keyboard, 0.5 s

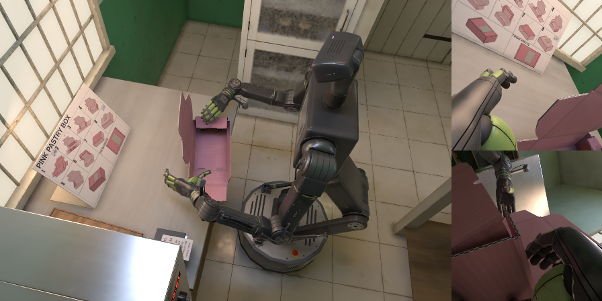R -30 1214 995, -69 53 -49, -1 -69 -73, 55, tips 15 12 125, 21 82 125, 4 82 126, -12 82 121, -28 84 109. L -96 1142 684, 10 32 94, 99 -13 -6, 96, tips 15 36 106, 21 -129 107, 4 -131 108, -13 -130 104, -31 -125 83. Base. Camera 2075, 4 83 56, 100 -4 0

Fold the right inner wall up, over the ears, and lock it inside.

R> x1 L> d40 f52 s12 k14 e8 j8
